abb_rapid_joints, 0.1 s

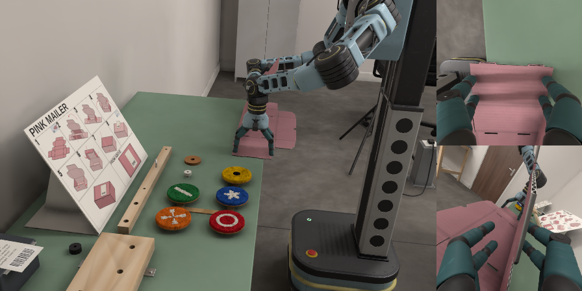R joints 12 16 -12 71 98 -91 -47, 416 -71 857, -14 98 -16, 77 21 60, 43, tips 18 -31 131, 19 29 131, -19 26 131, -19 -28 131. L joints 51 59 -84 103 63 -68 -131, 404 267 775, 1 0 -100, 100 2 1, 105, tips 18 60 131, 19 -61 131, -19 -61 131, -19 60 131. Torso joints 735. Base. Camera 358 1616 1432, 11 -89 -44, -99 -14 3
T_ROB_R: MoveAbsJ [12.3,15.9,-11.8,70.6,98.3,-91.2,-47.3], vmax, fine, tool0;
T_ROB_R: g_MoveTo 43.0;
T_ROB_R: Set_thumb [18.4,-30.6,131.1];
T_ROB_R: Set_index [18.6,28.6,131.1];
T_ROB_R: Set_middle [-18.6,25.6,131.4];
T_ROB_R: Set_ring [-18.6,-28.2,131.2];
T_ROB_L: MoveAbsJ [50.8,59.0,-84.3,102.7,62.9,-67.5,-130.6], vmax, fine, tool0;
T_ROB_L: g_MoveTo 104.5;
T_ROB_L: Set_thumb [18.5,60.1,131.1];
T_ROB_L: Set_index [18.6,-60.6,131.1];
T_ROB_L: Set_middle [-18.6,-60.7,130.9];
T_ROB_L: Set_ring [-18.6,60.0,130.8];
Set_torso [735.1];
Set_base [0.0,0.0,0.0];

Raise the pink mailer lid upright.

T_ROB_R: MoveAbsJ [12.4,13.6,-8.8,67.3,102.4,-88.6,-34.2], vmax, fine, tool0;
T_ROB_R: g_MoveTo 111.7;
T_ROB_R: Set_thumb [18.4,-61.6,132.1];
T_ROB_R: Set_index [18.6,78.6,124.1];
T_ROB_R: Set_middle [-18.6,63.6,131.4];
T_ROB_R: Set_ring [-18.6,-64.2,131.2];
T_ROB_L: MoveAbsJ [50.1,58.2,-84.6,101.1,62.8,-66.4,-131.2], vmax, fine, tool0;
T_ROB_L: g_MoveTo 89.3;
T_ROB_L: Set_thumb [18.4,57.5,132.0];
T_ROB_L: Set_index [18.6,-55.5,132.8];
T_ROB_L: Set_middle [-18.6,-54.6,132.8];
T_ROB_L: Set_ring [-18.6,58.5,131.3];
Set_torso [734.3];
Set_base [0.0,0.1,0.0];
